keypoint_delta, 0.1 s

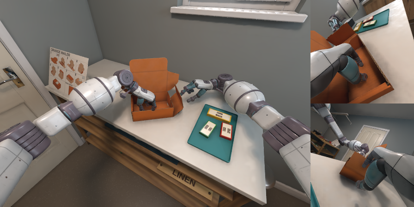R 189 498 621, -71 69 -11, -69 -72 -9, 38, tips 21 18 153, 22 98 155, 8 55 93. L -48 562 570, 0 100 1, -99 0 -10, 16, tips 22 -32 153, 23 -83 154, 9 -54 91. Base. Head -2 42. Camera 1465, 0 67 75, 100 0 0

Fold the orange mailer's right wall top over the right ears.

R468494496495495500502501500t500500500i500500500m500500500 L500508500494500499504500500t500503501i499497501m500500500 B500500500
